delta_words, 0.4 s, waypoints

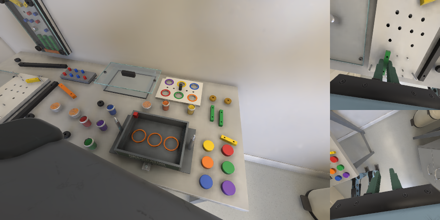R 429 249 -10, 0 100 0, 91 0 -40, 26. L -693 381 326, 0 100 0, 97 0 -25, 11. Base. Camera 431, 0 80 60, 100 0 0

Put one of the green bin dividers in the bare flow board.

R right 0 L down 5 near 1 tipaway 0 close 4 B500500500
